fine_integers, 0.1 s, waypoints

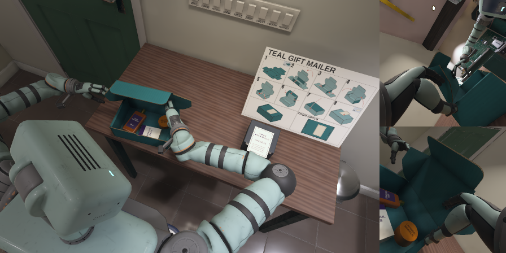R 517 15 915, 47 35 -81, 64 50 59, 76, tips 13 -4 105, 17 85 106, 4 84 106. L 489 282 920, 18 -78 -60, -14 59 -80, 55, tips 12 -5 104, 17 -72 105, 3 -73 106. Base. Camera 91 -223 1686, 46 17 -87, 38 -93 2
51654,1460,91517,12094,24646,7905,7551,1285,-371,10508,1730,8498,10559,361,8382,10552,48898,28167,91983,-3126,27082,-13437,5460,1211,-521,10417,1659,-7187,10514,338,-7295,10557,0,0,0

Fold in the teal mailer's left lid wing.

52012,1544,90321,12065,24457,8171,7968,1386,-1505,10200,1724,8493,10562,291,8575,10550,48333,27030,92108,-2722,27214,-13546,5531,1167,-510,10348,1765,-7305,10519,342,-7315,10560,-18,10,0
